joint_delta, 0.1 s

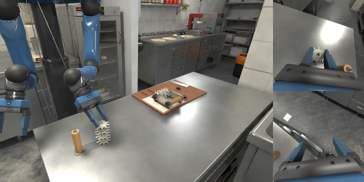R joints 13 -14 133 -18 -92 -149, 397 -361 97, 35 -40 -85, -75 -66 0, 94. L joints -42 19 88 -36 -74 -133, 596 -82 112, 75 8 -66, 10 -100 0, 37. Torso joints 723. Base. Camera 1068 -338 509, -65 62 -45, 69 72 1

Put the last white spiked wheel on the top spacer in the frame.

R500500500500499500500 L500500499500500500514 B500500500
